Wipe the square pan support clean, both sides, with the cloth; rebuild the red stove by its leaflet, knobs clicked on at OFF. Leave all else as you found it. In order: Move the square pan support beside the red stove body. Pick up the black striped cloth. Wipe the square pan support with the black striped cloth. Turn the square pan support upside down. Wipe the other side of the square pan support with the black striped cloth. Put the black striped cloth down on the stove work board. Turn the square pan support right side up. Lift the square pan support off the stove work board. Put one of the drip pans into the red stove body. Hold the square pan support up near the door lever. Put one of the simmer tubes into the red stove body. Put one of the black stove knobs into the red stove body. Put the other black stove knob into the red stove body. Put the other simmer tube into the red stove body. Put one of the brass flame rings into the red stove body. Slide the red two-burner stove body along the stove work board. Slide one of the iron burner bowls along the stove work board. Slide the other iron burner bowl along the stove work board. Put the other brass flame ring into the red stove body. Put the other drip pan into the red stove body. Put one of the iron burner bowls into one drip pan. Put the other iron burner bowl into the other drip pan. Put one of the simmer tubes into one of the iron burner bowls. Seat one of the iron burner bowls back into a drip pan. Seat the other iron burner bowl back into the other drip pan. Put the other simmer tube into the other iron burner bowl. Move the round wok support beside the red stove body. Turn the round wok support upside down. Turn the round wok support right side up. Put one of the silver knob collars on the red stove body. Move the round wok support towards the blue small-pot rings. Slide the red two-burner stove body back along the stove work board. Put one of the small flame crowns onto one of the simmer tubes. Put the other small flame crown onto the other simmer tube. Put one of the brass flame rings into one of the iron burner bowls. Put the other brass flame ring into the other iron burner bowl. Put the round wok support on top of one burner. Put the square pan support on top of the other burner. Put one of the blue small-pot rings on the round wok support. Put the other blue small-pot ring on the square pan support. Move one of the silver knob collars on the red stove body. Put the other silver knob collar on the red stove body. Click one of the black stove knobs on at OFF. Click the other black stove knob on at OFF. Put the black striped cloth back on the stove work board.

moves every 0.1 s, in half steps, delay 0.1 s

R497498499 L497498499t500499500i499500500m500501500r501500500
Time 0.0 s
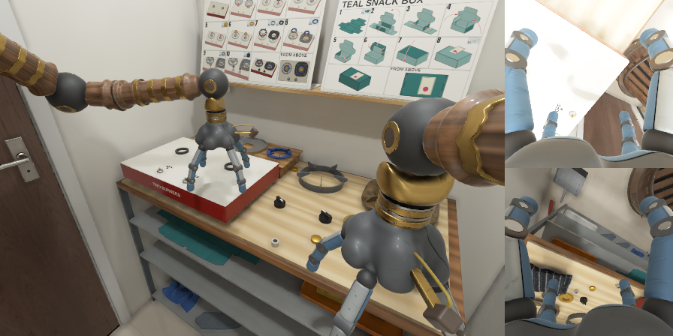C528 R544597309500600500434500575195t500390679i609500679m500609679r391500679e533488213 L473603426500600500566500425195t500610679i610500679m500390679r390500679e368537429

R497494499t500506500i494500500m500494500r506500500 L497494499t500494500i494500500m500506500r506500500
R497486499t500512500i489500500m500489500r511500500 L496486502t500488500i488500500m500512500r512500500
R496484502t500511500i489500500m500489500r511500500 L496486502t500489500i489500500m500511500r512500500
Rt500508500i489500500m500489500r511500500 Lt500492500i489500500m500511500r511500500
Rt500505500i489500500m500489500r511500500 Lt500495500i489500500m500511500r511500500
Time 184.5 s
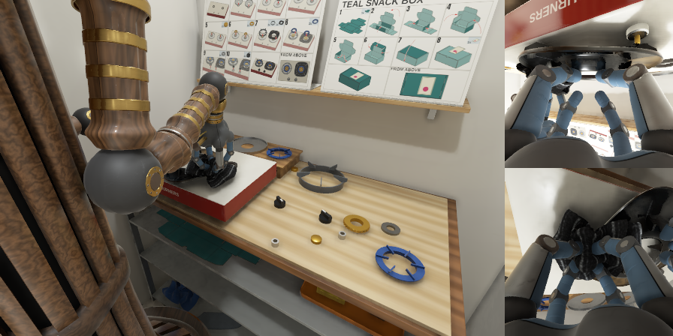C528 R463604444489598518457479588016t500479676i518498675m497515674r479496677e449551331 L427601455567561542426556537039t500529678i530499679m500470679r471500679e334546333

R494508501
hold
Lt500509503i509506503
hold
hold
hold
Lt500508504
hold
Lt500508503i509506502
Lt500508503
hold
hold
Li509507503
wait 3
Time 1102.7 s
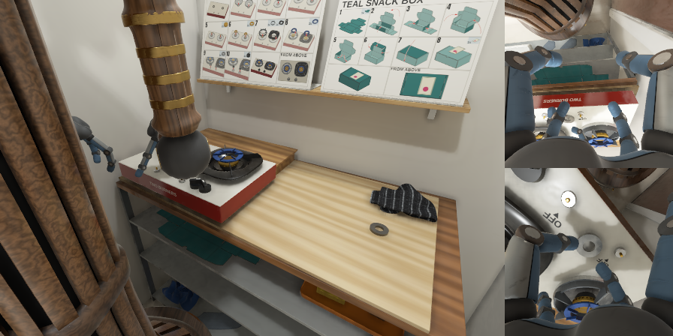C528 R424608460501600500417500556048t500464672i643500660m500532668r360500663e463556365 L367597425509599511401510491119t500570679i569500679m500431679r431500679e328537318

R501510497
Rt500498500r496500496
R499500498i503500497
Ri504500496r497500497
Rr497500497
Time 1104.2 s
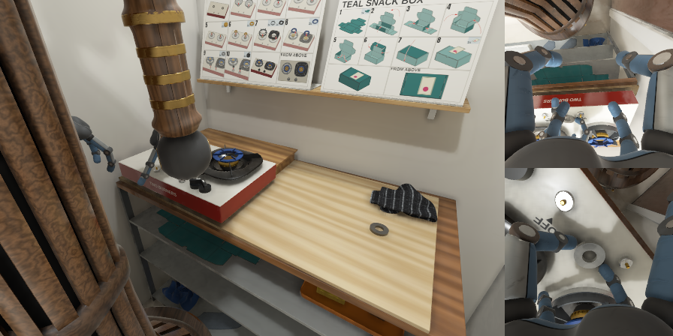C528 R424616460500600500417500556059t500461670i643500660m500539670r361500663e464556365 L367597424509599511401510491119t500570679i569500679m500431679r431500679e328537318

Rt500505494
R499502498m500495496r497500497
Rt500501498
Rt500501499
Rt500502500
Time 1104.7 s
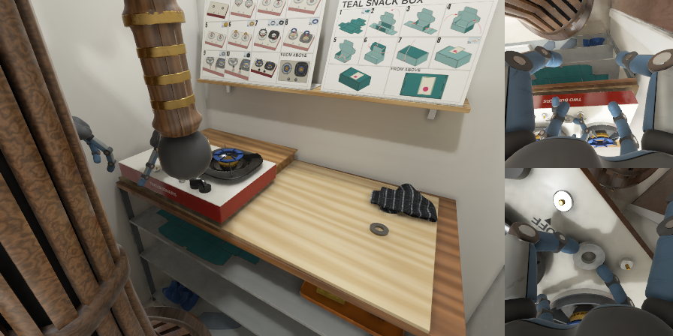C528 R424617460500600500417500556047t500466663i642500661m500532663r356500660e464556365 L367597425509599511401510491119t500570679i569500679m500431679r431500679e328537318

Rt500501501
Rt500506498i501500499m500488494r499500499
Rt500513493i498500502m500478486r503500502
Rt500516490i494500505m500475483r506500505
Rt500515491i492500506m502477485r507500505
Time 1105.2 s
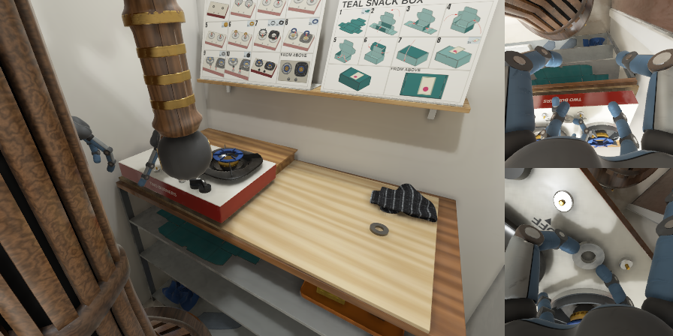C528 R424617460499600500417500556045t500467664i641500662m499531663r360500663e464556365 L367597425509599511401510491119t500570679i569500679m500431679r431500679e328537318

Rt500514491i492500506m504479487r505500504
R499496498t500513492i494500504m505481489r504500503
R499490498t500512492i494500504m505482490r502500501
R499482498t500510493i495500503m504485491
R497474499500502500500t500509494i495500503m504486492r501500500
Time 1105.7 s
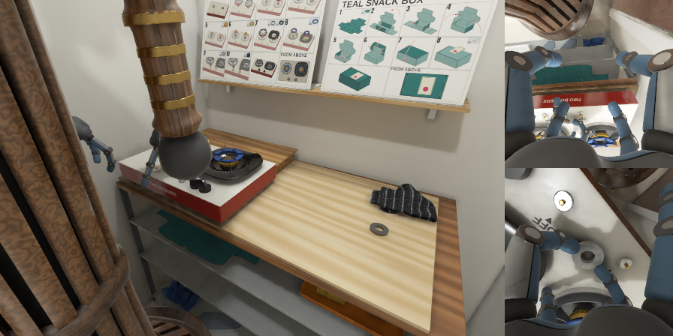C528 R424616460500600500417500556043t500467664i630500670m498530662r370500670e464556365 L367597425509599511401510491119t500570679i569500679m500431679r431500679e328537318

R490472498500506500500i496500502m504487493r504500503
R481474498500512500500t500508495i496500502m504488493r506500504
R470482499500520500500t500507495i496500502m504489493r505500503
R462488501500528500500t500507496i495500502m503490494r499500499
R455494500500532500500t500506496r499500499
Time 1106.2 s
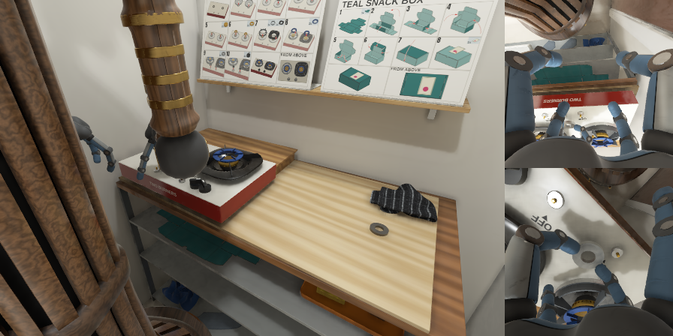C528 R420610460499600500423499563043t500467663i624500674m500530663r376500674e462556366 L367597425509599511401510491119t500570679i569500679m500431679r431500679e328537318

R453496500500532500500i496500502r501500500
R457498499500528500500i495500502m502491495r503500502
R466500499500522500500r504500502
R477500498500516500500
R486500498498510501500m502492495r501500500
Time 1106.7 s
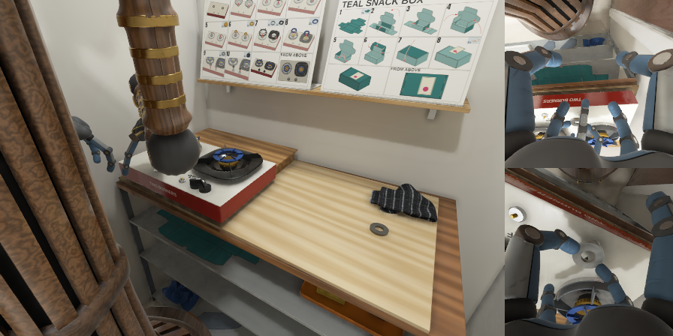C528 R408609461500600500443500582043t500467663i616500677m500530663r377500674e456557370 L367597425509599511401510491119t500570679i569500679m500431679r431500679e328537318

Rr502500501
hold
R501500497
R501500497503500501500
hold
